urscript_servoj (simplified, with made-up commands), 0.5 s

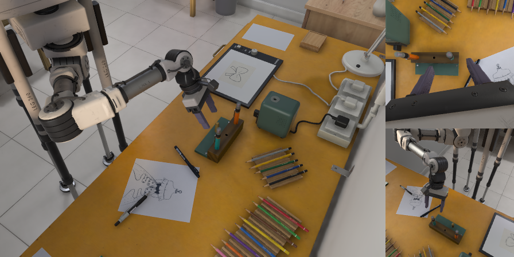R joints 31 103 -79 122 82 -80 -117, 668 260 1044, 41 24 -88, 51 -86 0, 69. Torso joints 648. Base. Camera 1197 -262 1825, -50 43 -75, 64 77 1
servoj([0.5473, 1.7905, -1.3714, 2.1258, 1.4274, -1.3937, -2.0396])
rq_move(94)
set_torso([0.648])
set_base([0.000, 0.000, 0.0000])

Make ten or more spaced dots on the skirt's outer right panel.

servoj([0.6194, 1.8153, -1.2653, 2.2320, 1.5093, -1.4482, -2.0008])
